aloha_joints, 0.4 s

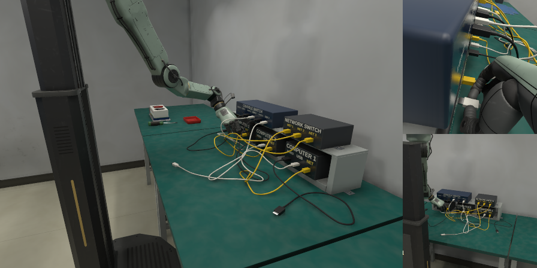R joints -30 25 52 -42 -87 145, 629 129 840, 42 -6 -91, -16 -99 -1, 2, tips 21 41 129, 25 70 131, 8 54 75, -14 52 67. Torso joints 794. Base. Camera 97 -923 1211, 28 91 -30, 95 -30 -2
[-0.529, 0.435, 0.904, -0.737, -1.522, 2.524, 0.02, 0.021, 0.041, 0.129, 0.025, 0.070, 0.131, 0.008, 0.054, 0.075, -0.014, 0.052, 0.067, 0.794, 0.000, 0.000, 0.000]

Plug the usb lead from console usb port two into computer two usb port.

[-0.521, 0.458, 0.879, -0.714, -1.532, 2.540, 0.00, 0.024, 0.055, 0.123, 0.027, 0.057, 0.124, 0.008, 0.054, 0.076, -0.014, 0.052, 0.067, 0.794, 0.000, 0.000, 0.000]
